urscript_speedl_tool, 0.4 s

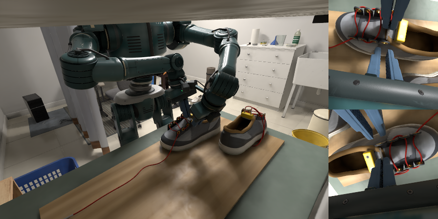R 72 320 590, 23 97 -7, -87 18 -46, 3. L 104 327 536, -24 84 49, 86 -5 51, 12. Base. Camera 447, -2 45 89, 100 6 0

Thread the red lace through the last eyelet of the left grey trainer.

speedl(in_tool([0.022, 0.003, 0.007, 0.00, 0.00, 0.00]), a=5) # right
rq_move(254) # right
speedl(in_tool([0.003, -0.001, 0.010, 0.00, 0.00, 0.00]), a=5) # left
rq_move(228) # left
set_base([0.000, 0.000, 0.000])
